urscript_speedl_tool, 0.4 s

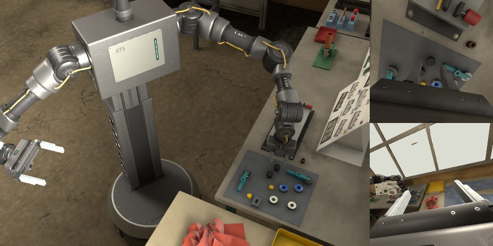R -448 973 750, 96 7 -26, -27 5 -96, 110. L 324 1372 1050, 1 100 0, 95 -1 -30, 45. Camera 1435, -3 73 68, 100 5 0

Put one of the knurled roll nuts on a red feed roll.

speedl(in_tool([0.000, 0.000, 0.000, 0.00, 0.00, 0.00]), a=5) # right
rq_move(0) # right
speedl(in_tool([-0.008, 0.000, 0.020, 0.02, 0.00, -0.08]), a=5) # left
rq_move(151) # left
